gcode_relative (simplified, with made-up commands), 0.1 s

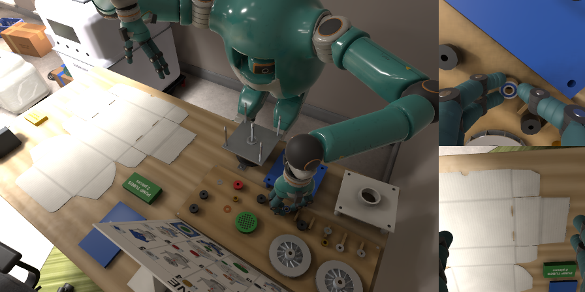R 438 -220 957, 0 0 -100, 0 100 0, 126, tips 0 -75 146, 12 74 147, -12 74 147. L 547 323 759, 0 0 -100, -58 81 0, 12, tips 0 14 144, 12 -14 146, -12 -16 146. Base. Camera 891 386 1406, -51 -40 -77, -55 83 -7

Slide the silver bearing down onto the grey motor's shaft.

T2 G91 G1 X0.0 Y0.0 Z0.0 A0.0 B0.0 C0.0 S0.0
